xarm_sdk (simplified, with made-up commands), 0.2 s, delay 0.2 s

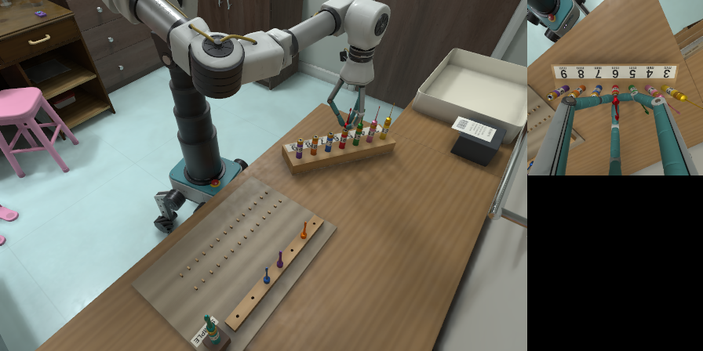R 602 -24 138, 2 -1 -100, 97 23 1, 9, tips 0 -9 198, 10 6 199, -10 6 199. Base. Camera 724 -790 724, -31 60 -74, 89 45 -1
arm.set_servo_cartesian([602.2, -23.5, 138.4, 179.1, 0.8, 103.5])
arm.set_gripper_position(44)
arm.move_thumb(0.0, -9.5, 198.1)
arm.move_index(10.0, 5.6, 198.7)
arm.move_middle(-10.2, 6.3, 198.7)
base.move(0.0, 0.0, 0.0)

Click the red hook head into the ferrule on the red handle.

arm.set_servo_cartesian([602.2, -23.6, 128.1, 179.1, 0.7, 103.5])
arm.set_gripper_position(80)
arm.move_thumb(0.0, 7.7, 191.7)
arm.move_index(-16.8, -8.6, 185.7)
arm.move_middle(15.8, -8.9, 185.8)
base.move(-0.1, 0.0, 0.0)
